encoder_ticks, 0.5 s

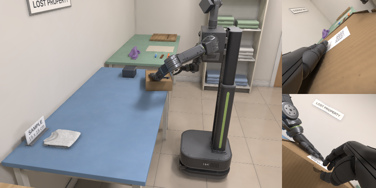R joints 10 49 -85 132 -74 -68 102, 326 -64 96, 70 30 -65, 66 10 75, 11, tips 13 27 105, 20 51 105, 5 51 105, -8 33 56, -18 32 50. L joints 74 40 -116 100 107 4 -38, 467 22 41, 16 -37 -92, -36 84 -40, 25, tips 47 -87 62, 23 -120 81, 4 -129 86, -15 -122 82, -33 -103 72. Torso joints 755. Base. Camera 227 1909 821, 17 -89 -42, -98 -19 -1
2167,2608,1076,3555,1207,1278,3208,11,13,27,105,20,51,105,5,51,105,-8,33,56,-18,32,50,2885,2506,723,3191,3271,2098,1612,25,47,-87,62,23,-120,81,4,-129,86,-15,-122,82,-33,-103,72,755,0,0,2048

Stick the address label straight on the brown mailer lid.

2147,2579,1082,3472,1175,1280,3245,11,13,27,105,20,51,105,5,51,105,-8,33,56,-18,32,50,2890,2501,717,3186,3275,2094,1612,21,48,-87,63,23,-119,83,5,-124,91,-15,-121,82,-33,-103,72,755,0,0,2048
